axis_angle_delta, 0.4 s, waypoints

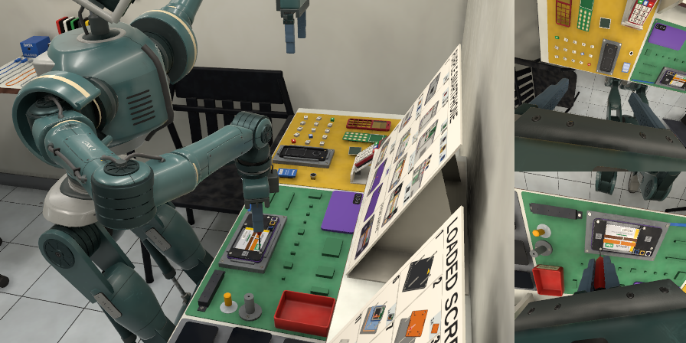R 393 -138 99, -1 0 -100, -35 93 0, 14. L 365 338 320, 0 0 -100, 0 -100 0, 110. Base. Camera 698 -992 759, -28 81 -51, 95 29 -7

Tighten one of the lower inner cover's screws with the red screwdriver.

right position: 0.0 0.0 0.0; rotation: 0.01 0.00 1.00 52.1; gripper: 0.0
left position: 0.0 0.0 0.0
base: 0.0 0.0 0.0
